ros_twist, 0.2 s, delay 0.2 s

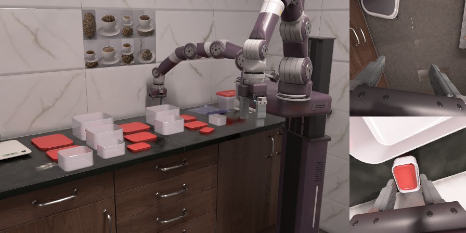R 391 -680 902, 2 -18 -98, 99 13 0, 52. L 336 365 1094, 0 0 -100, 0 100 0, 94. Base. Camera 925 1427 1411, -28 -93 -25, -96 29 0

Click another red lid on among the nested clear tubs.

right_twist: {linear: {x: -0.003, y: 0.013, z: 0.086}, angular: {x: -0.02, y: -0.03, z: -0.04}}
right_gripper: {position: 0.057}
left_twist: {linear: {x: 0.000, y: 0.000, z: 0.000}, angular: {x: 0.00, y: 0.00, z: 0.00}}
left_gripper: {position: 0.094}
cmd_vel: {linear: {x: 0.000, y: 0.000}, angular: {z: 0.00}}
